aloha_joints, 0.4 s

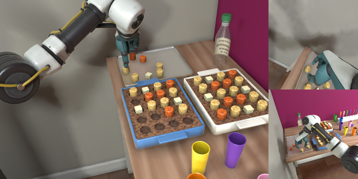R joints 50 3 69 32 -90 -50, 640 -164 57, -1 0 -100, 58 82 -1, 21, tips 15 22 124, 16 72 125, 7 44 74, -10 40 66, -21 39 59. Torso joints 259. Base. Camera 201 -731 487, 50 61 -61, 73 -68 -8
[0.874, 0.044, 1.206, 0.552, -1.578, -0.865, 0.22, 0.015, 0.022, 0.124, 0.016, 0.072, 0.125, 0.007, 0.044, 0.074, -0.010, 0.040, 0.066, -0.021, 0.039, 0.059, 0.259, 0.000, 0.000, 0.000]

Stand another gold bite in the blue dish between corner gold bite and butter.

[0.876, 0.033, 1.174, 0.541, -1.545, -0.878, 0.22, 0.015, 0.022, 0.124, 0.016, 0.072, 0.125, 0.006, 0.044, 0.074, -0.010, 0.040, 0.066, -0.021, 0.039, 0.059, 0.259, 0.000, 0.000, 0.000]
